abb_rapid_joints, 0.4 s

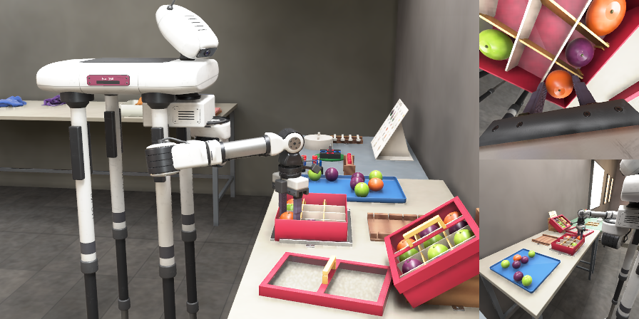R joints 106 97 -78 127 -77 94 -21, 518 -244 919, 0 1 -100, 69 -73 -1, 51. Torso joints 572. Base. Camera 595 -1858 1481, -13 96 -24, 99 14 -1
MoveAbsJ [106.3,97.3,-78.5,127.4,-76.6,94.2,-20.9], vmax, fine, tool0;
g_MoveTo 50.9;
Set_torso [572.3];
Set_base [0.0,0.0,0.0];

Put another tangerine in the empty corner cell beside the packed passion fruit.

MoveAbsJ [106.6,97.0,-78.7,127.7,-77.0,94.1,-21.0], vmax, fine, tool0;
g_MoveTo 48.6;
Set_base [0.1,-0.2,0.0];
